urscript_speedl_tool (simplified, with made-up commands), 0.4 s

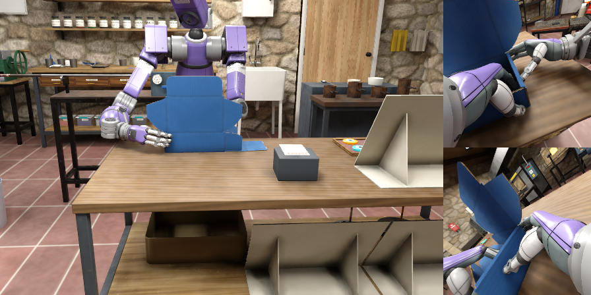R -209 358 1333, 93 21 31, 34 -9 -94, 91, tips 15 -6 124, 22 100 125, 4 100 125, -13 99 121. L -197 389 1413, -33 94 -2, -6 0 100, 36, tips 13 -19 124, 19 -67 124, 4 -71 125, -12 -66 121. Base. Camera 416, 0 29 96, 100 -1 0

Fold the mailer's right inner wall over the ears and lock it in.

right: speedl(in_tool([0.003, -0.002, 0.009, 0.00, 0.00, 0.00]), a=5)
right: rq_move(52)
right: set_thumb([0.002, 0.003, -0.001])
right: set_index([-0.003, -0.002, 0.001])
right: set_middle([0.000, 0.000, 0.000])
right: set_ring([0.000, 0.000, 0.000])
left: speedl(in_tool([0.007, 0.000, 0.000, 0.00, 0.00, 0.00]), a=5)
left: rq_move(203)
left: set_thumb([-0.001, -0.015, -0.002])
left: set_index([0.002, 0.006, -0.001])
left: set_middle([0.000, 0.004, 0.000])
left: set_ring([0.000, 0.000, 0.000])
set_base([0.000, 0.000, 0.000])
